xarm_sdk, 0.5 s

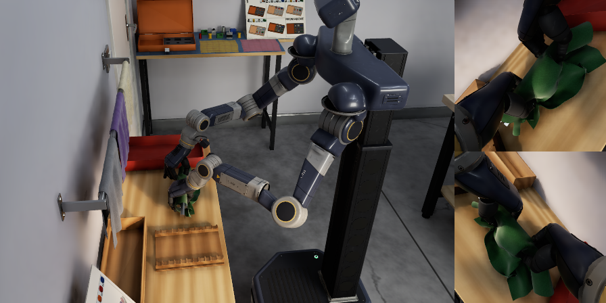R 557 -61 42, -11 3 -99, 92 38 -9, 0, tips 21 35 122, 23 50 125, 5 40 122, -12 55 120, -27 88 110. L 551 47 15, -3 -7 -100, -92 40 1, 0, tips 18 -42 121, 21 -60 125, 4 -52 122, -12 -52 122, -28 -55 110. Base. Camera 557 1322 1057, -11 -83 -54, -99 12 1
right.set_servo_cartesian([556.6, -60.8, 41.8, -174.8, -4.0, 112.3])
right.set_gripper_position(0)
right.move_thumb(20.5, 34.5, 121.6)
right.move_index(23.3, 49.9, 125.3)
right.move_middle(4.8, 39.9, 121.6)
right.move_ring(-11.8, 55.4, 119.9)
right.move_little(-27.3, 87.9, 109.6)
left.set_servo_cartesian([550.7, 46.5, 15.1, 179.7, -4.2, -113.7])
left.set_gripper_position(0)
left.move_thumb(17.9, -42.4, 121.3)
left.move_index(20.6, -60.5, 125.5)
left.move_middle(4.5, -51.7, 122.3)
left.move_ring(-12.1, -52.1, 121.6)
left.move_little(-27.9, -55.3, 109.8)
base.move(0.0, 0.0, 0.0)

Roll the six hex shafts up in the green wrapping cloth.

right.set_servo_cartesian([555.8, -60.0, 37.7, -175.0, -4.1, 112.7])
right.set_gripper_position(681)
right.move_thumb(14.6, 0.7, 124.6)
right.move_index(20.3, 93.4, 124.7)
right.move_middle(3.8, 91.7, 125.5)
right.move_ring(-12.3, 90.7, 121.9)
right.move_little(-27.3, 94.2, 107.2)
left.set_servo_cartesian([550.6, 45.3, 16.9, 179.9, -4.1, -114.2])
left.set_gripper_position(738)
left.move_thumb(15.3, 2.8, 123.4)
left.move_index(20.9, -96.7, 123.9)
left.move_middle(4.1, -92.6, 125.0)
left.move_ring(-12.0, -91.3, 121.8)
left.move_little(-27.2, -90.8, 108.8)
